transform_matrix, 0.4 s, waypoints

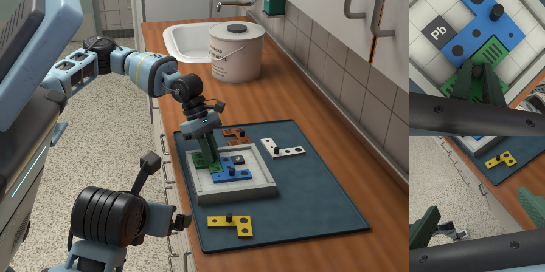R 416 -100 257, 13 77 -63, 98 -20 -4, 110. L 494 373 56, 37 -33 -87, -66 -76 1, 15. Base. Camera 548 -697 785, -6 85 -52, 100 7 -1
right matrix: 0.154 0.980 0.129 0.416 0.611 -0.197 0.767 -0.100 0.776 -0.039 -0.629 0.257; gripper: 0.110
left matrix: 0.660 -0.655 0.366 0.494 -0.569 -0.755 -0.326 0.373 0.490 0.007 -0.871 0.056; gripper: 0.015
base: 0.000 0.000 0.000

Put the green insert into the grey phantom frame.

left matrix: 0.660 -0.655 0.368 0.494 -0.567 -0.756 -0.327 0.373 0.492 0.007 -0.870 0.056; gripper: 0.031
